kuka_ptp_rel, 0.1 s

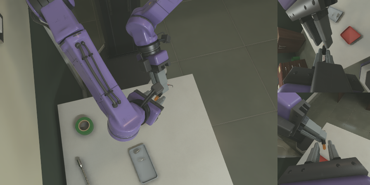R joints 111 -8 17 50 58 -101 89, 545 16 142, -46 53 -71, 76 65 -1, 30. L joints 129 7 47 116 -93 -73 77, 514 43 134, 69 13 -71, -58 -48 -66, 14. Torso joints 723. Camera 802 -86 845, -38 7 -92, 24 97 -2

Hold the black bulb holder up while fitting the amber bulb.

R: PTP_REL {A1 -0.12, A2 0.37, A3 -0.03, A4 -1.00, A5 0.16, A6 -0.85, A7 1.25}
L: PTP_REL {A1 -0.08, A2 -0.12, A3 0.10, A4 -0.35, A5 0.52, A6 -0.03, A7 0.47}
L: GRIP(0.3)
